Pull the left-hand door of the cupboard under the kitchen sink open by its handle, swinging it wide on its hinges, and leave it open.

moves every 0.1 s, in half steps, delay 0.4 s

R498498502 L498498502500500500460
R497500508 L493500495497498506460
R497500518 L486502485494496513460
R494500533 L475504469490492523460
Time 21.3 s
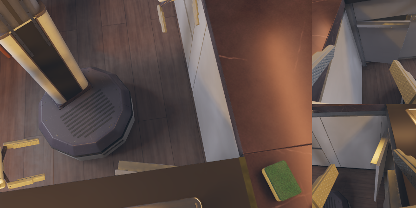C569 R413706290590535527535483408104e310630287 L516708398516546413406535502104e502613473

R491498549 L465506457486490530463
R490498557 L457508447484490534500
R489498561 L454508441483488536500
R490498553 L450508438483488538500
R493500539 L452508437483488538500
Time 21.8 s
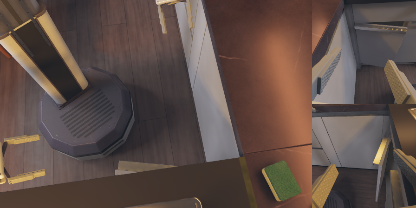C569 R412706294590535527535483408104e309630287 L513708394514544411403525497075e501616473

R496500524 L452510437483488536500
L452510437485488536500
L452510437485488538500
L454510437483490538500
L454510437483490538500
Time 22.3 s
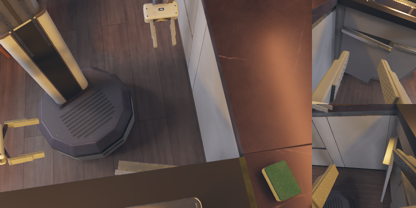C569 R410706307590535527535483408104e306630290 L502711379511534407401492485052e496627471

L456508437483488536500
L456510437483488536500
L454510437483488536500
L457510435483488538500
L459508436483488538500
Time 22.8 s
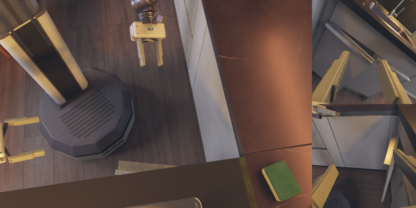C569 R410706307590535527535483408104e305631291 L491714363511524404411459480052e489642467

L459510436485488538500
L460508438485488536500
R500498502 L461508436483488536500
L463508436483488536500
L463510434483488538500
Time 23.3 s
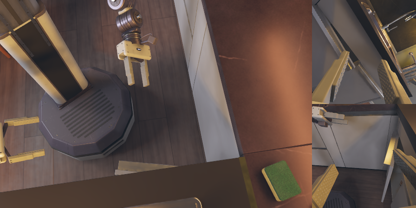C569 R410706307590535527535483408104e305631291 L480716347515514402431431479052e477657459

L467510435485488536500
L469508434483488536500
L472508432483488538500
L477506437483488538500
L482504442485488538500
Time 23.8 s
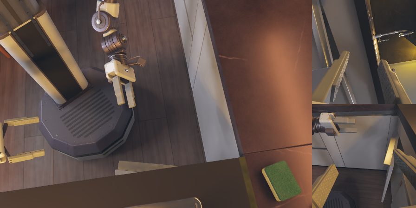C569 R410706307590535527535483408104e305631290 L471719330522506403458410485052e463669447

L492502456486490532500
L497500469489492526500
L502500486493494517500
hold
hold
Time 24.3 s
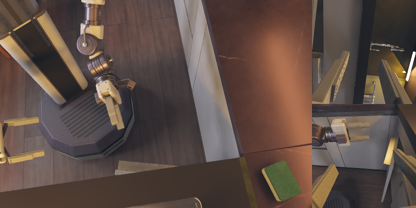C569 R410706307590535527535483408104e305631290 L465721314531501405490401496052e447676431

hold
hold
hold
hold
R499498504
L501498504
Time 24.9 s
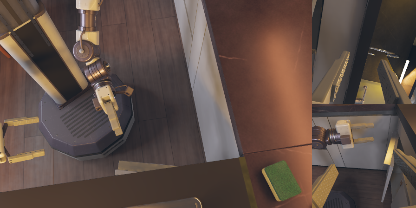C569 R410706307590535527535483408104e305631291 L465721311534500406500400500052e443677426

R501498504
R501498504
L500498502
hold
R500500502
R500506502e502508498 L500506502e505508497
R502516502e502518498 L500518502e505518497
R502530502e500532500 L502532502e504532499
R500542502e500544500 L502542502e500542498
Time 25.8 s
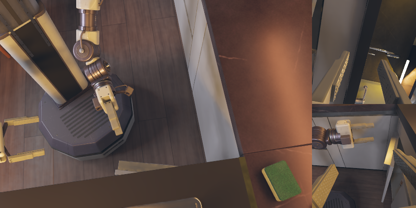C569 R410706307590535527535483408104e305631291 L465721311534500406500400500052e443677426

R499554504e502552500 L502552502e497548495
R499554504e504554501 L500554502e497548493
R502552502e504552501 L500552502e497548493
R500546502e502548500 L500546502e500546498
R500544502e500546500 L502544502e500546500
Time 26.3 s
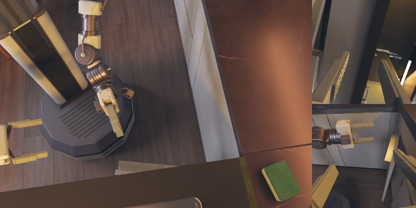C569 R410713307590535527535483408104e306636291 L465728311534500406500400500052e444683425

R500546502e500546500 L502544502e500546500
R500546502e500546500 L500546502e500546500
R501544504e500546500 L500544502e500546500
R500542502e500546500 L500544502e502546500
R500544502e500546500 L502544502e502546500
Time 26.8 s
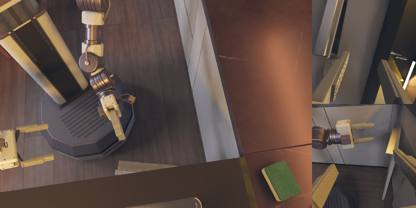C569 R410726307590535527535483408104e306649291 L465741311534500406500400500052e443695424

R500546502e500546500 L502546502e500546500
R501544504e500546500 L500542502e500546500
R502542502e500544500 L500542502e500544500
R500540502e500542500 L500542502e502544500
R500534502e498538498 L502536502e503544505
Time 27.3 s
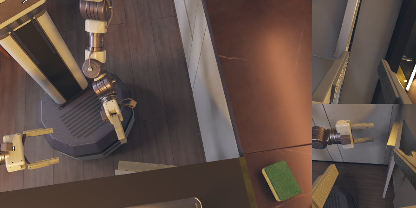C569 R410738307590535527535483408104e306660291 L465752311534500406500400500052e443706424

R500522502e496528497 L500522502e504536509
R502510502 L500510502
hold
hold
R500500502
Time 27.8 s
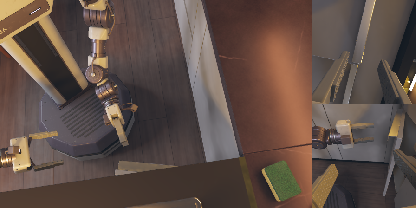C569 R410748307590535527535483408104e306671291 L465763311534500406500400500052e443717425

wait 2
L502500488
L505500472
L507500450
L507502436
L508502432500502502500
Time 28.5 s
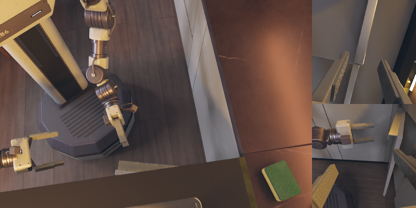C569 R410748307590535527535483408104e305673290 L465763311534500406500400500052e443720425

L507502436
L507502448
L505502460
L503500474
L503498482
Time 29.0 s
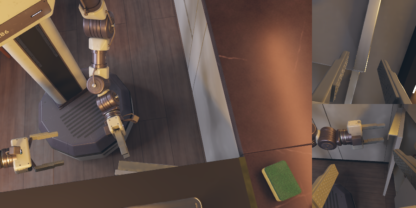C569 R410749307590535527535483408104e305673290 L467764298534500406500400500052e443720413

hold
hold
hold
L500498502500500500467
hold
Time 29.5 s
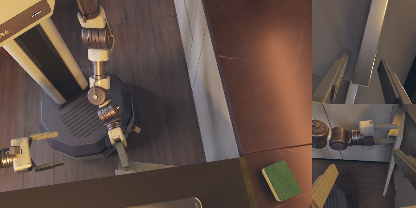C569 R410749307590535527535483408104e305673290 L468764289533500406500400500052e443719403

hold
hold
hold
hold
hold
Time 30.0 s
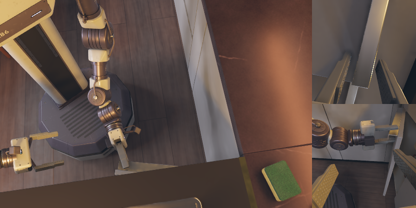C569 R410749307590535527535483408104e305673290 L468764288533500406500400500040e443719403

hold
L500498500500500500494
hold
hold
hold
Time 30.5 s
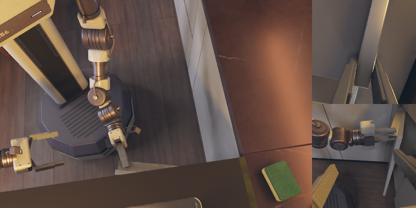C569 R410749307590535527535483408104e305673290 L468764288533500406500400500024e443719403

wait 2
L502498511
L505498519
L508498532
L511498541
L517498552
L521498563500494500500
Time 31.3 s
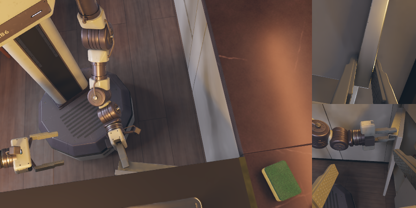C569 R410749307590535527535483408104e305673290 L468764288533500406500400500024e443719403

L529500574
L538500582500494500500
L547500590500492500500
L556500593
L565500593500490500500
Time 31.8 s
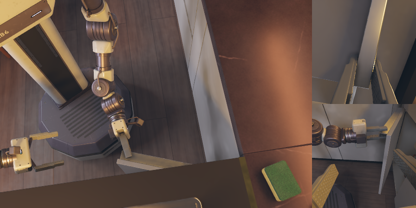C569 R410749307590535527535483408104e305673290 L471764299532500405500400500024e447720414

L569500590500488500500
L576500587500486500500
L581500582500486500500
L587500579500486500500
L594500576500484500500
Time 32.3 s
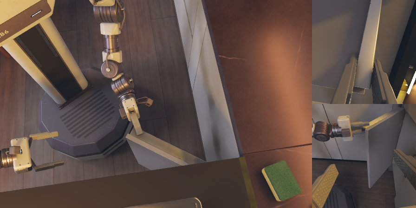C569 R410749307590535527535483408104e305673290 L481764320534500406500400500024e453718432

L597500568500482500500
L600500563500480500505
L605500558500480500504
L607500552500480500500
L608500544500480500500
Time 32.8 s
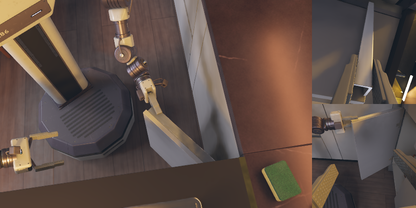C569 R410749307590535527535483408104e305673290 L500764340540500409500400500024e458714444

L603500535500480500500
L595502527500480500500
L584500521498480500500
L567500512498482500500
L555500508498484500500
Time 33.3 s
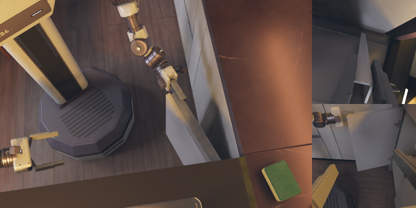C569 R410749308590535527535483408104e306673290 L524764353550500414500400500024e464711445

L540500503
L528500501500492500500
L516500499500492500500
L507502497500494500500
hold
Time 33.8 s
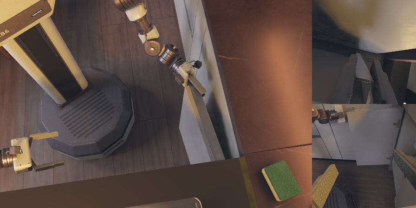C569 R410749307590535527535483408104e306673290 L543764359559500419501400500024e469711440

hold
hold
L496502497500500500540
L496502499500500500540
L493502505500500500540
